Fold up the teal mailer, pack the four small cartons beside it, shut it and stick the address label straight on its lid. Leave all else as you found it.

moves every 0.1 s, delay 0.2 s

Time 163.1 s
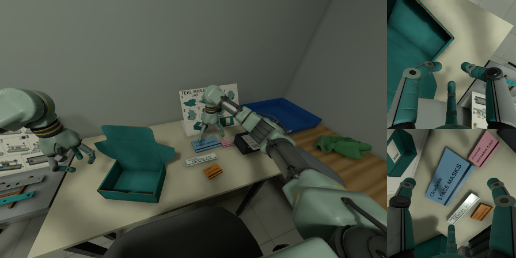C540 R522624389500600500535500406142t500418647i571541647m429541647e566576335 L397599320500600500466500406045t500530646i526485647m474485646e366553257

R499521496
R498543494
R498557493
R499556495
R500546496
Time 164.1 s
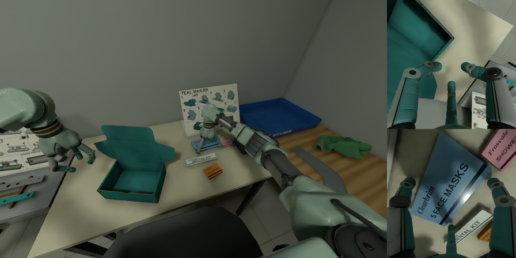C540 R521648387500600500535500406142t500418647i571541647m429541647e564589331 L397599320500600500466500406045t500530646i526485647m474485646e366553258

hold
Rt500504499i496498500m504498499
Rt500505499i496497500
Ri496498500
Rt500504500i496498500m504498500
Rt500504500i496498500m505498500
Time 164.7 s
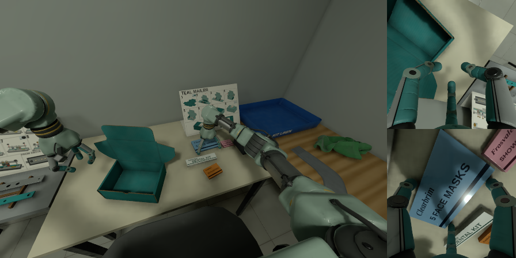C540 R521648387500600500535500406139t500422646i567539647m433538647e564590331 L397599320500600500466500406045t500530646i526485647m474485646e366553258

Rt500504500i496498500m505497500
Rt500503500i497498500m504498500
Rt500503500i497498500m504497500
Rt500498500i497498500m504497500
Ri496498500m499500500
Ri496497500m498501500
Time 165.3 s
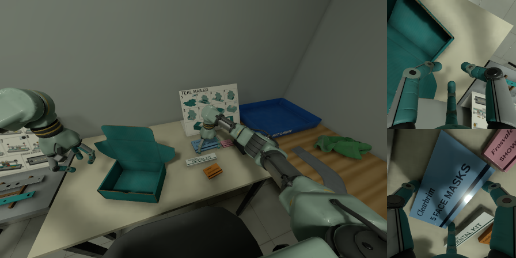C540 R521648387500600500535500406126t500427646i561536647m440535647e564590331 L397599320500600500466500406045t500530646i526485647m474485646e366553258

Ri496497500m498501500
Ri496497500
Ri496497500
Rt500508501i496497501m505497501
Rt500514502i490494501m513493502
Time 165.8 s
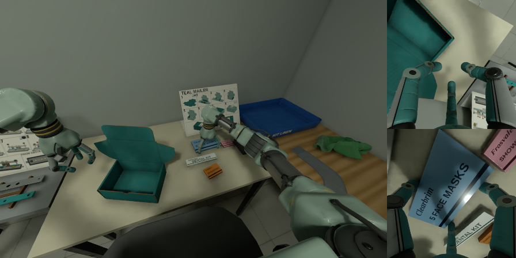C540 R521648387500600500535500406125t500424646i556533647m439535647e564590331 L397599320500600500466500406045t500530646i526485647m474485646e366553258

Rt500519502i483489501m519489502
Ri482487500m517489501
Rt500520501i484486499m513488500
Ri489485500m509489500
Rt500519502i493485500m505489500
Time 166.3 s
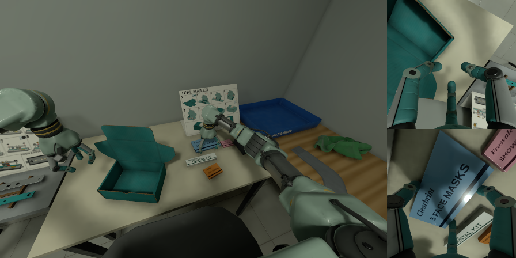C540 R521648387500600500535500406110t500428646i548533647m451532648e564589331 L397599320500600500466500406045t500530646i526485647m474485646e366553258

Ri495484500m504488500
hold
Ri496484499m503488500
hold
R501496499i497484499m502488500
R501480499
R501461498i498484499m500488500
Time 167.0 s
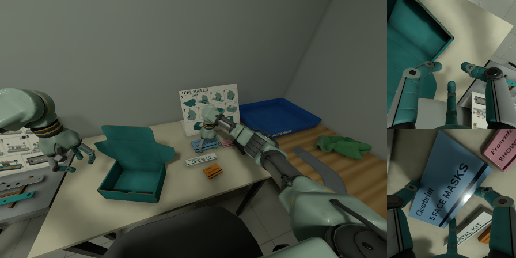C540 R521648387500600500535500406107t500427646i546530647m452531648e564589331 L397599320500600500466500406045t500530646i526485647m474485646e366553258

R501445492500501500500
R502440483500502500500
R504445467500503500500m499488500
R505452452500504500500
R507458440499505500500
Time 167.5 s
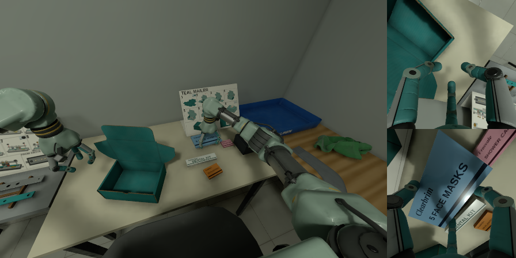C540 R521635385500600500534500406108t500426646i546529647m452530648e568583332 L397599320500600500466500406045t500530646i526485647m474485646e366553257

R507462434499505500500
R506463432499505500500
R505464431498505500500
R502464430498505500500
R499465430498506500500
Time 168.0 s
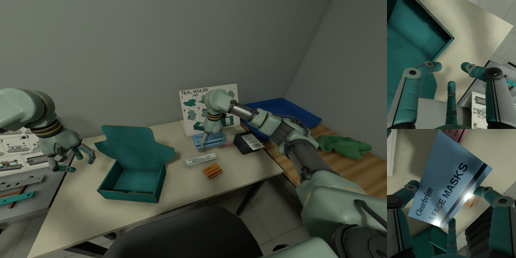C540 R523616362500600502528502404108t500426646i546529647m451530648e586570331 L397599320500600500466500406045t500530646i526485647m474485646e366553258

R494467429499506500500
R488469430499506500500
R481472431499505500500e484468507
R474475433498505500500e471470512
R464481436498505500500e456473516
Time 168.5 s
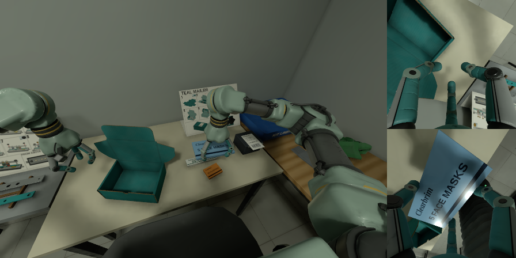C540 R521603335500600501520501402108t500426646i546529647m451530648e589556331 L397599320500600500466500406045t500530646i526485647m474485646e366553258

R456487441499506499500e440475518
R447494448499506500500
R440499456499506500500
R435505465499505500500
R432510473500505500500
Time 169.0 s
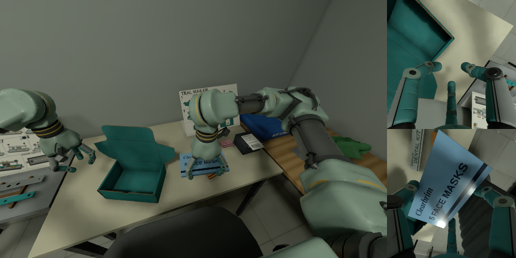C540 R505598312500600500513500401108t500426646i546529647m451530648e567546337 L397600320500600500466500406045t500530646i526485647m474485646e366553258

R430515482500505500500e422513500
R430518490500505501500
R430522497500506501500
R431524504500506501500
R433526511500505501500t501522503m499488500
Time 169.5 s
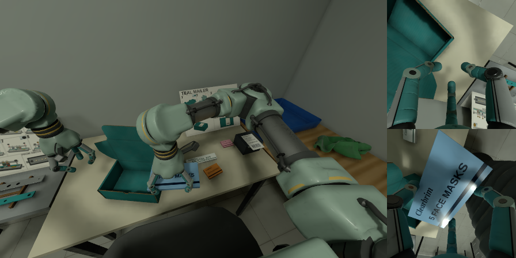C540 R478603304501600500506500400108t500426646i546529647m451530648e537549337 L397600320500600500466500406045t500530646i526485647m474485646e367554258

R434526517500505501500
R437527524501505501500e453533482
R439528529501505501500e454535479
R443529536501505501500
R449527538501505501500
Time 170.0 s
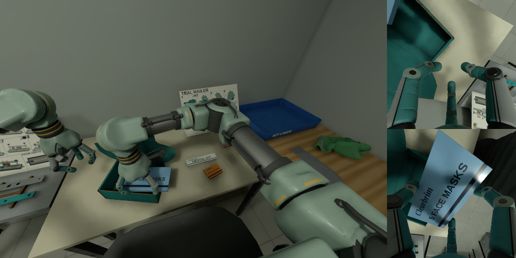C540 R451614309501600499499499400108t500426646i546529647m451529648e516559330 L397600320500600500466500406045t500530646i526485647m474485646e367554258

R465520530501504501500
R482511518
hold
hold
hold
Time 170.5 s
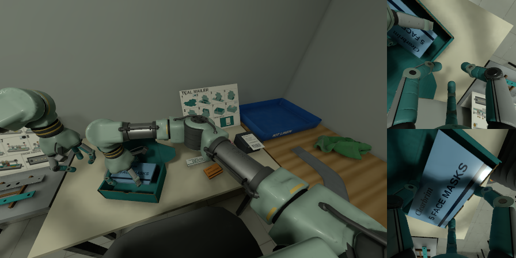C540 R435622320501600499493499400108t500426646i546529647m451529648e505566324 L397600320500600500466500406045t500530646i526485647m474485646e367553258

hold
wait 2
R502498500t501523502m499489499
hold
R502498500
hold
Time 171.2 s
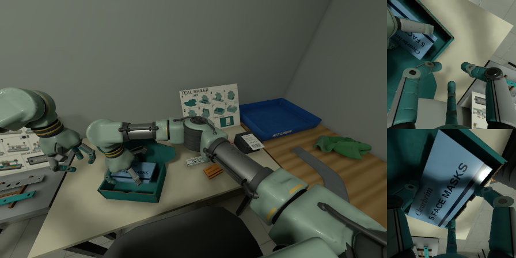C540 R435622320500600500493500400108t500426646i546529647m451529648e505566324 L397599320500600500466500406045t500530646i526485647m474485646e367553258

hold
R501512499
R501526498
R502539498
R502544498
R502546498
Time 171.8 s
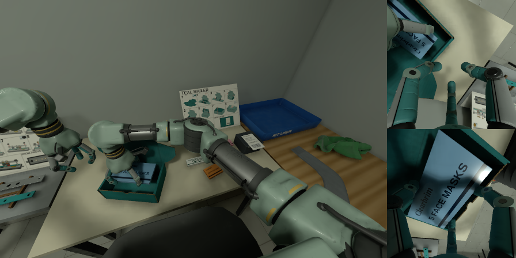C540 R435627321500600500493500400108t500426645i546529647m451529648e505571323 L397599320500600500466500406045t500530646i526485647m474485646e367553258

R501544498
R501536499
R502527499
R502516499
hold
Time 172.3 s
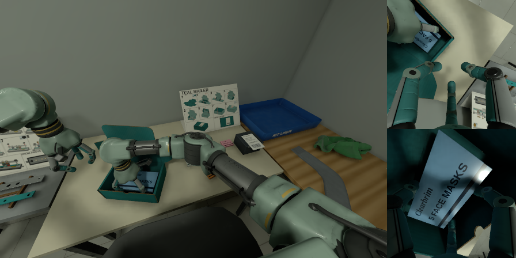C540 R435644320501600500493500400108t500426645i546529647m451529648e505582319 L397599320500600500466500406045t500530646i526485647m474485646e367553258

hold
hold
hold
Rt501517503i496494500m499492500
Rt500506501i499496500m500497500
Rt500499500i501500500m499500500
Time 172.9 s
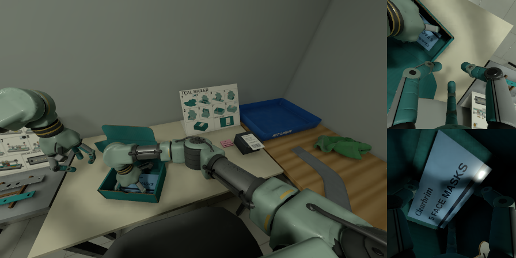C540 R435647320500600500493500400108t500426645i546529647m451529648e506584319 L397599320500600500466500406045t500530646i526485647m474485646e367553258

Rt500498500i503500500m498501500
Rt500497500i504501500m497501500
Rt500497500i505501500m496502500
Rt500495500i519507499m486507499
Rt500496501i523510499m481510499
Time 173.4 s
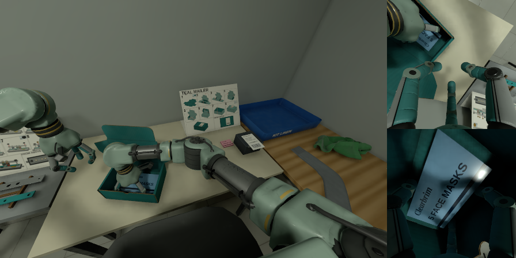C540 R435647320500600500493500400115t500421645i548532647m448531648e506584319 L397599320500600500466500406045t500530646i526485647m474485646e367553258

Rt500497501i519508499
Rt500500501
Rt500501501
hold
hold
Rt500501500
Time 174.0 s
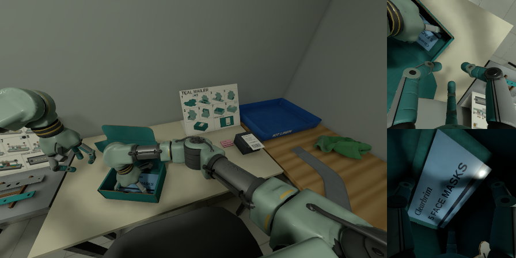C540 R435647320500600500493500400142t500418646i571541646m429541647e506584319 L397599320500600500466500406045t500530646i526485647m474485646e367553258

R501498499
R501497499
R501494499
R501487499
R501477499
R502464499
R502453499
R502445499
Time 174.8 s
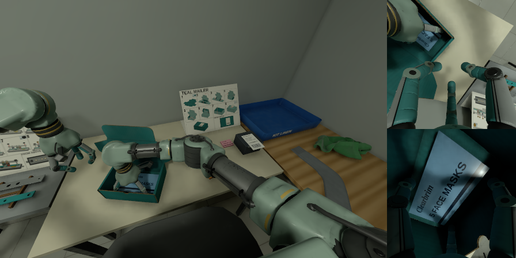C540 R435643320500600500493500400142t500418646i571541646m429541647e506580320 L397599320500600500466500406045t500530646i526485647m474485646e367553258

R501444499
R501458499
R501475499
hold
hold
